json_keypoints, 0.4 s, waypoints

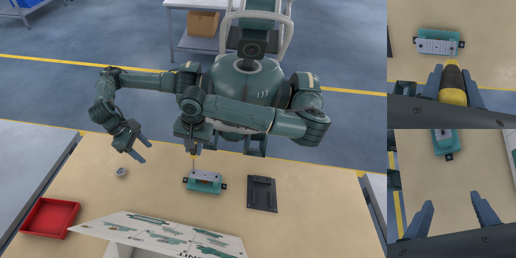R 325 -321 148, 0 51 -86, 100 1 0, 60. L 327 -143 208, 0 0 -100, -14 -99 0, 29. Base. Camera 758 -59 790, -66 -13 -74, -18 98 -1
{"right": {"points": [324.4, -382.0, 251.6, 284.5, -321.4, 148.0, 364.6, -321.0, 148.3]}, "left": {"points": [326.7, -143.2, 328.3, 323.4, -167.0, 208.3, 330.3, -118.7, 208.4]}, "base": [0.0, 0.0, 0.000]}

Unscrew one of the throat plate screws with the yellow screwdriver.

{"right": {"points": [324.8, -382.4, 251.7, 284.9, -321.8, 148.1, 365.0, -321.4, 148.5]}, "left": {"points": [328.1, -145.5, 326.4, 335.0, -152.2, 206.4, 320.1, -138.8, 206.4]}}
